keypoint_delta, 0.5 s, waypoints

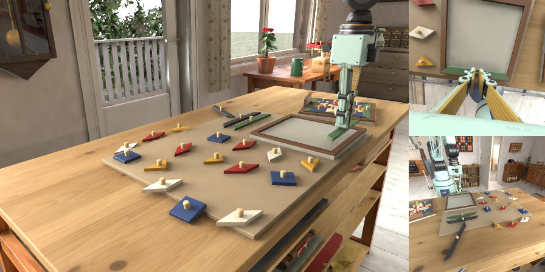R 406 281 886, 0 100 0, 67 0 74, 11. Camera 1198, -1 35 94, 100 2 0

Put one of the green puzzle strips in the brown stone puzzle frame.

R500522500507500508493500492
